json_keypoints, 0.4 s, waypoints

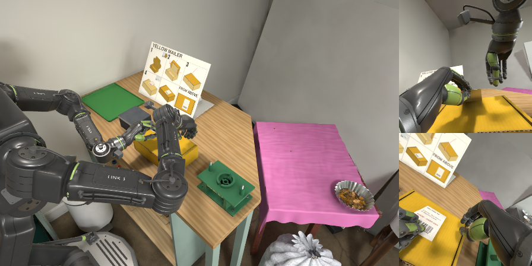R 557 -163 146, 4 12 -99, 100 6 4, 7, tips 15 36 125, 21 58 125, 4 58 125, -12 58 122, -28 60 109. L 493 -74 139, 80 -35 -49, -59 -28 -76, 0, tips 15 -44 124, 24 -54 125, 6 -59 124, -10 -43 56, -22 -42 51. Base. Camera 20 -778 883, 54 52 -67, 69 -72 0
{"right": {"points": [552.9, -177.6, 264.9, 544.0, -163.7, 145.3, 570.5, -162.0, 146.5], "thumb": [15.2, 36.1, 124.6], "index": [21.1, 57.7, 125.5], "middle": [3.7, 57.8, 125.5], "ring": [-12.5, 57.7, 121.7], "little": [-27.6, 59.9, 109.3]}, "left": {"points": [397.7, -31.2, 197.4, 487.3, -76.5, 131.0, 499.1, -71.0, 146.2], "thumb": [14.9, -44.0, 123.5], "index": [23.7, -53.5, 124.8], "middle": [5.7, -59.0, 123.7], "ring": [-10.3, -42.8, 55.8], "little": [-21.8, -41.8, 51.1]}, "base": [0.0, 0.0, 0.000]}

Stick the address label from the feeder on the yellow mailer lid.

{"right": {"points": [560.7, -112.9, 246.6, 549.5, -99.3, 127.2, 575.7, -97.6, 127.9], "thumb": [15.3, 36.1, 124.6], "index": [21.1, 57.5, 125.1], "middle": [3.7, 58.0, 125.0], "ring": [-12.5, 57.5, 121.7], "little": [-27.6, 59.9, 109.4]}, "left": {"points": [387.1, -31.6, 171.6, 476.8, -76.9, 105.2, 488.6, -71.4, 120.4], "thumb": [16.1, -49.5, 121.8], "index": [22.6, -48.8, 123.2], "middle": [6.3, -57.8, 123.2], "ring": [-10.5, -42.5, 55.9], "little": [-21.3, -41.8, 51.1]}}
